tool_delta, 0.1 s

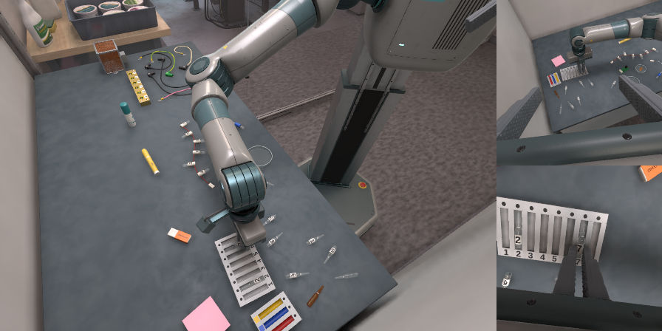R -1 628 250, 1 100 0, -43 0 90, 10. L 368 153 342, -74 64 -19, -26 -1 97, 128. Camera 652, 1 78 62, 100 -2 0

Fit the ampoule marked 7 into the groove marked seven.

R500500500500500500515 L500500500500500500500
